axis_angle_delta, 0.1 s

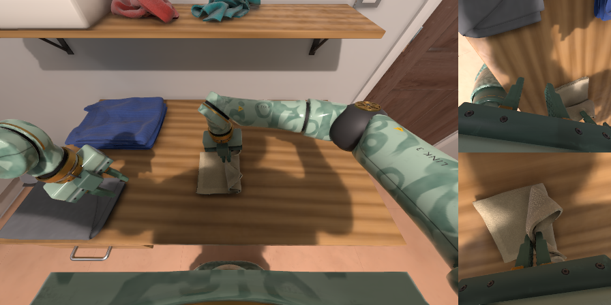R 468 9 855, 0 -9 -100, 1 -100 9, 7. L 338 299 921, 15 -19 -97, 82 -53 23, 39. Base. Head 0 54. Camera 153 0 1327, 58 0 -81, 0 -100 0

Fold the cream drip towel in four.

right position: 0.0 2.3 -0.9; rotation: -1.00 0.01 0.00 2.0; gripper: 0.8
left position: 0.0 0.0 0.0
